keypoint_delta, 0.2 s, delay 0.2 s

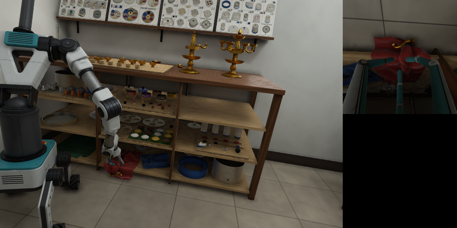R -306 899 1378, 5 88 48, -81 -24 53, 40, tips 0 -27 199, 23 13 199, -23 13 200. Base. Camera 1016, 3 33 94, 100 -10 0

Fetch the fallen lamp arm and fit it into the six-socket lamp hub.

R499499505505499504498496508t500500500i500500500m500500500 B500500500
